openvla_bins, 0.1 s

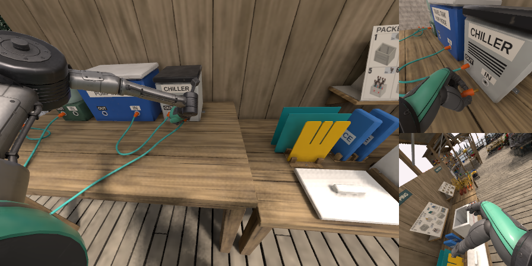R 455 -113 -69, 35 -24 91, 92 25 -29, 96, tips 15 -12 123, 21 106 124, 4 106 125, -13 107 122, -28 104 102. L -69 -73 649, 28 27 92, 93 17 -33, 5, tips 15 -33 124, 15 -61 125, 7 -46 62, -11 -43 56, -22 -42 51. Base. Head 20 30. Camera 422, -6 -78 -62

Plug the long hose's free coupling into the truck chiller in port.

128 128 128 128 128 128 255 128 128 128 128 128 128 128 128 128 128 128 128 128 128 128 129 127 133 127 124 125 0 128 128 128 128 128 128 128 128 128 128 128 128 128 128 128 128 128 128 128 128
